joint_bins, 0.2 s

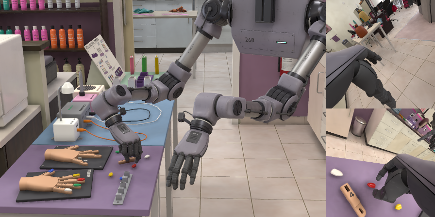R joints 16 26 85 65 -97 -80, 460 -337 36, -1 3 -100, 10 99 3, 13, tips 15 25 124, 22 64 125, 5 44 74, -11 41 66, -27 38 59. L joints 33 -17 73 159 63 -168, 675 18 139, 14 -4 -99, -99 -11 -14, 96, tips 15 12 123, 26 -105 124, 5 -106 125, -16 -106 122, -40 -102 103. Torso joints 498. Base. Camera 1730 704 739, -78 -55 -30, -57 82 -2

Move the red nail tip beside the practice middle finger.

127 127 127 127 129 127 30 128 127 128 128 128 128 128 128 128 128 127 128 128 128 128 128 128 128 128 128 128 255 128 128 128 128 128 128 128 128 128 128 128 128 128 128 128 128 128 128 128
